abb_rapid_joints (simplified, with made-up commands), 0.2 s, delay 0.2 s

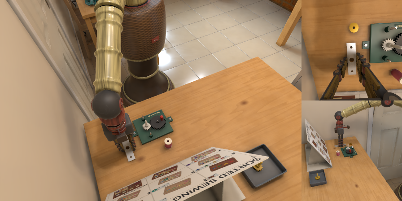R joints 40 74 3 39 0 63 -24, 677 -533 21, 0 0 -100, 28 96 1, 27. Torso joints 248. Camera 1016 -604 714, -52 32 -79, 62 78 -9
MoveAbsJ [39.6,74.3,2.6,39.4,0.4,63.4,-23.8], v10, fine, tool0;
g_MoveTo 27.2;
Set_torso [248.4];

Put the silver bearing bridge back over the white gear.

MoveAbsJ [39.5,69.4,2.8,42.5,0.4,64.9,-23.6], v300, fine, tool0;
g_MoveTo 20.9;
